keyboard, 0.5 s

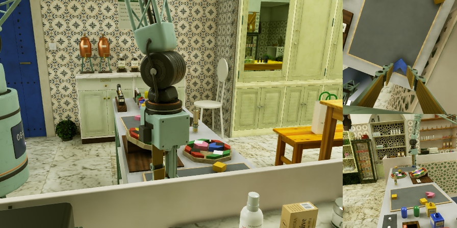R -17 410 639, 0 100 0, 47 0 -89, 49. Camera 1204, 0 27 96, 100 -1 0

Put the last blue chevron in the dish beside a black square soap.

> d7 r45 w19 x10
